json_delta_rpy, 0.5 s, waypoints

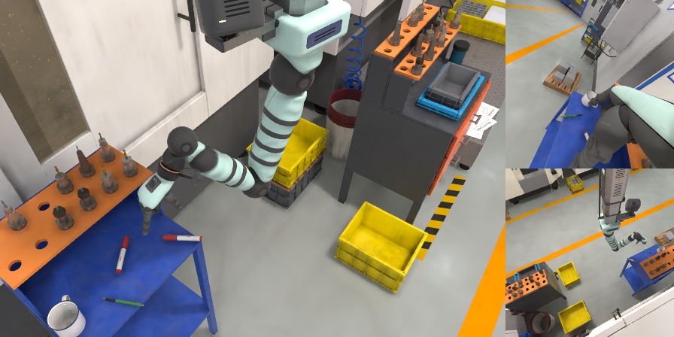R 416 -57 299, 0 0 -100, 100 0 0, 72, tips 15 -12 123, 26 105 125, 5 44 74, -11 40 66, -27 38 59. Base. Camera 656 630 1241, -43 -52 -74, -76 65 -1

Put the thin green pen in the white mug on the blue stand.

{"arm": {"position": {"x": -0.2, "y": 0.2, "z": -107.4}, "grip": 0.74, "thumb": {"thumb_x": 0.0, "thumb_y": 0.3, "thumb_z": 0.1}, "index": {"index_x": 0.0, "index_y": -0.8, "index_z": -0.1}, "middle": {"middle_x": 0.0, "middle_y": 0.0, "middle_z": -0.1}, "ring": {"ring_x": 0.2, "ring_y": 0.0, "ring_z": -0.1}, "little": {"little_x": 0.4, "little_y": -0.1, "little_z": 0.5}}, "base": {"forward": -0.2, "left": 0.0, "turn_left": 0.0}}
